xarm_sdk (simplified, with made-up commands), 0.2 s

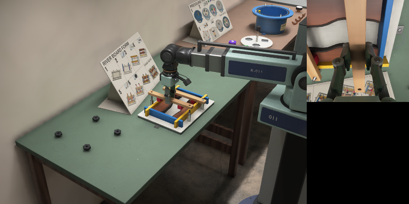R 168 -538 95, 0 1 -100, 100 1 0, 23. Base. Camera 1364 266 994, -67 -51 -54, -59 80 -1
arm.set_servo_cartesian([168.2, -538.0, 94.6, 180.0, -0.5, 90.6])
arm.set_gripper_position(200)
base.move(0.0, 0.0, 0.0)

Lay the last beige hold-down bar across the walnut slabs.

arm.set_servo_cartesian([167.3, -538.5, 86.3, 180.0, -0.5, 90.7])
arm.set_gripper_position(0)
base.move(0.2, 0.0, 0.0)
